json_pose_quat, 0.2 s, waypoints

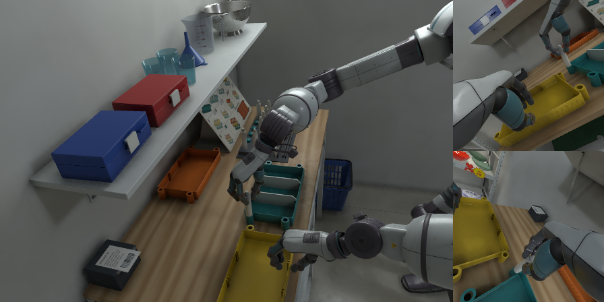R 859 107 124, 5 -1 -100, 94 34 4, 11, tips 21 41 153, 34 70 155, 9 75 155. L 774 357 89, 32 -11 -94, -89 32 -34, 20, tips 21 -38 153, 34 -78 155, 9 -79 155. Base. Camera 870 963 883, 4 -83 -55, -99 3 -12
{"right": {"position": [0.859, 0.107, 0.124], "rotation": [0.023, 0.573, 0.819, 0.008], "gripper": 0.011, "thumb": [0.021, 0.041, 0.153], "index": [0.034, 0.070, 0.155], "middle": [0.009, 0.075, 0.155]}, "left": {"position": [0.774, 0.357, 0.089], "rotation": [0.101, -0.568, 0.805, -0.139], "gripper": 0.020, "thumb": [0.021, -0.038, 0.153], "index": [0.034, -0.078, 0.155], "middle": [0.009, -0.079, 0.155]}, "base": [0.000, 0.000, 0.000]}

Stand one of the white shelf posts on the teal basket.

{"right": {"position": [0.859, 0.107, 0.125], "rotation": [0.022, 0.573, 0.819, 0.007], "gripper": 0.015, "thumb": [0.022, 0.040, 0.152], "index": [0.034, 0.073, 0.154], "middle": [0.009, 0.077, 0.154]}, "left": {"rotation": [0.102, -0.570, 0.803, -0.141], "gripper": 0.021, "index": [0.034, -0.078, 0.154], "middle": [0.009, -0.078, 0.155]}}
